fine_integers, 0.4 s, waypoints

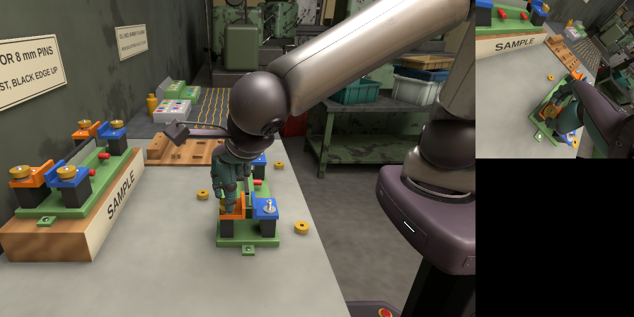R 510 74 103, 0 0 -100, 26 -97 0, 32, tips 15 23 125, 23 71 126, 6 70 126, -10 42 60, -22 40 54. Base. Camera 502 531 408, -3 -90 -44, -100 2 1
51048,7408,10310,-31111,-4122,-35,3227,1502,2317,12478,2344,7063,12593,574,7026,12586,-981,4245,5951,-2185,3996,5410,0,0,0

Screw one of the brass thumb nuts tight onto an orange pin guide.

50818,7649,10183,-25341,-18564,-21,3288,1515,2295,12480,2340,7037,12589,585,6963,12567,-976,3950,6448,-2073,3902,5883,-12,5,1
